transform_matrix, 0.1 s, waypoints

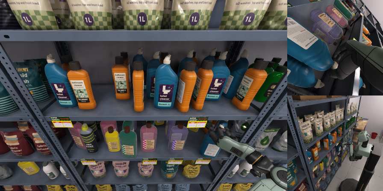R 566 -423 1021, 99 -16 4, 16 99 0, 51, tips 20 21 148, 30 91 150, 8 91 150, -13 48 80. Base. Head 0 31. Camera 120 0 1513, 85 0 -52, 0 -100 0
matrix: 0.036 0.160 0.987 0.566 -0.008 0.987 -0.159 -0.423 -0.999 -0.003 0.037 1.021; gripper: 0.051; thumb: 0.020 0.021 0.148; index: 0.030 0.091 0.150; middle: 0.008 0.091 0.150; ring: -0.013 0.048 0.080
base: 0.000 0.000 0.000
head: 0.000 0.550

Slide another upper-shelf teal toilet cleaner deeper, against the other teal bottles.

matrix: 0.042 0.159 0.986 0.564 -0.008 0.987 -0.158 -0.424 -0.999 -0.001 0.042 1.020; thumb: 0.019 0.021 0.148; index: 0.031 0.090 0.150
head: -0.004 0.551
